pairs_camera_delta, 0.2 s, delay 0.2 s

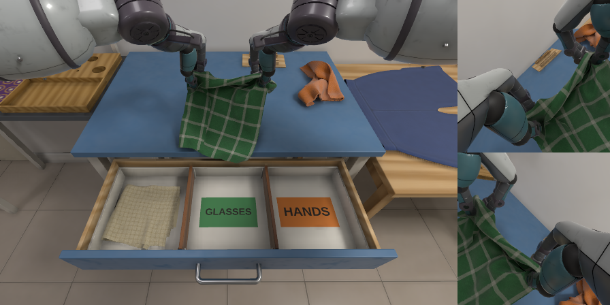R 88 -197 606, 2 55 84, -33 -79 52, 0, tips 22 50 152, 30 69 154, 5 68 154. L -92 -197 606, 0 55 83, -32 79 -53, 0, tips 22 -47 152, 29 -68 155, 6 -67 153. Base. Head 0 50. Camera 600, 0 -64 -77

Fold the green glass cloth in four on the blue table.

R: position x=+0 y=-35 z=+100 rotation rx=+6.6 ry=-0.1 rz=+0.1 thumb thumb_x=+1 thumb_y=+13 thumb_z=-5 index index_x=+0 index_y=-9 index_z=-3 middle middle_x=+0 middle_y=-4 middle_z=-2 | L: position x=-1 y=-35 z=+100 rotation rx=+6.6 ry=+0.1 rz=-0.1 grip=-1 thumb thumb_x=+1 thumb_y=-14 thumb_z=-4 index index_x=+0 index_y=+12 index_z=-4 middle middle_x=+0 middle_y=+4 middle_z=-2 | base forward=+0 left=+0 turn_left=+0.0 | head pan=+0.0 tilt=-0.1
